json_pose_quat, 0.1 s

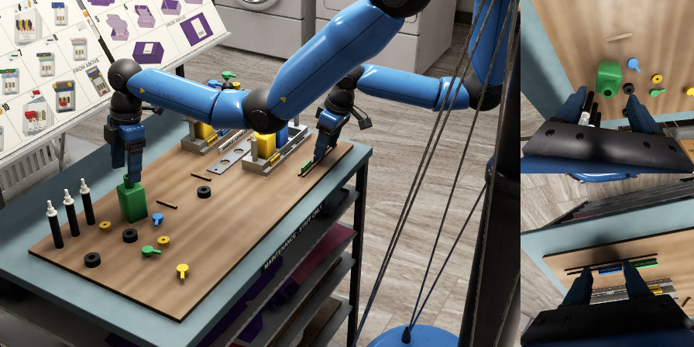R 395 -62 56, 25 3 -97, -10 100 0, 53. L 626 409 144, 4 14 -99, -96 28 0, 70. Base. Camera -419 1220 941, 53 -66 -54, -79 -61 -3
{"right": {"position": [0.395, -0.062, 0.056], "rotation": [0.125, -0.048, 0.991, 0.008], "gripper": 0.053}, "left": {"position": [0.626, 0.409, 0.144], "rotation": [0.058, -0.598, 0.798, 0.045], "gripper": 0.070}, "base": [0.000, 0.000, 0.000]}

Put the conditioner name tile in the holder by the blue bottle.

{"right": {"position": [0.399, -0.058, 0.041], "rotation": [0.124, -0.051, 0.991, 0.008]}}
